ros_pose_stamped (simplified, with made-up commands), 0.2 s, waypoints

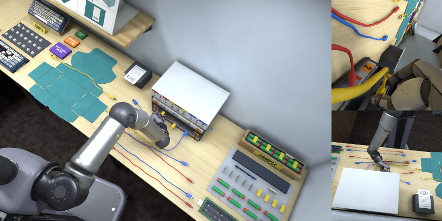R 565 -281 79, 83 -20 -52, 22 98 -1, 4, tips 14 28 105, 13 53 106, 5 38 53, -9 36 47. Base. Camera 80 -431 1130, 44 12 -89, 36 -93 5
pose: {position: {x: 0.5653, y: -0.2805, z: 0.0791}, orientation: {x: 0.094, y: 0.865, z: -0.060, w: 0.488}}
gripper: {position: 0.0043}
thumb: {thumb_x: 0.0140, thumb_y: 0.0284, thumb_z: 0.1052}
index: {index_x: 0.0129, index_y: 0.0528, index_z: 0.1056}
middle: {middle_x: 0.0054, middle_y: 0.0378, middle_z: 0.0530}
ring: {ring_x: -0.0086, ring_y: 0.0359, ring_z: 0.0469}
base: {forward: 0.0000, left: 0.0000, turn_left: 0.000}

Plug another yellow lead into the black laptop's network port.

pose: {position: {x: 0.5629, y: -0.2784, z: 0.0793}, orientation: {x: 0.094, y: 0.866, z: -0.059, w: 0.488}}
gripper: {position: 0.0069}
thumb: {thumb_x: 0.0150, thumb_y: 0.0264, thumb_z: 0.1042}
index: {index_x: 0.0129, index_y: 0.0569, index_z: 0.1056}
middle: {middle_x: 0.0054, middle_y: 0.0379, middle_z: 0.0530}
ring: {ring_x: -0.0085, ring_y: 0.0359, ring_z: 0.0468}
base: {forward: -0.0002, left: 0.0001, turn_left: 0.000}
